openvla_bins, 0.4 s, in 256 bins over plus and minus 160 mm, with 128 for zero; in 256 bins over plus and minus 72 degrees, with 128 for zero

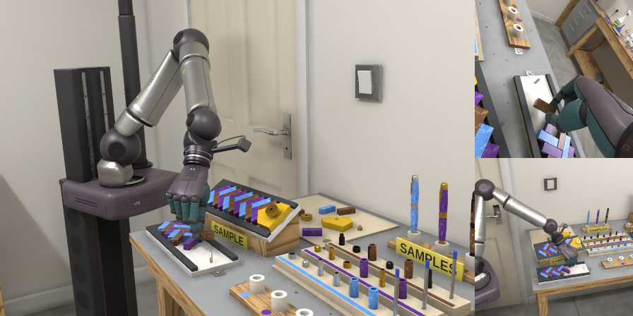R -85 153 1069, 4 97 22, -29 22 -93, 2, tips 15 35 124, 16 60 125, 7 45 63, -10 43 56, -22 42 51. Base. Camera 1295, -4 -97 -22

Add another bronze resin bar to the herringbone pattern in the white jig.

128 139 132 128 126 127 0 128 128 128 128 128 128 128 128 128 128 128 128 128 128 128 128 128 128
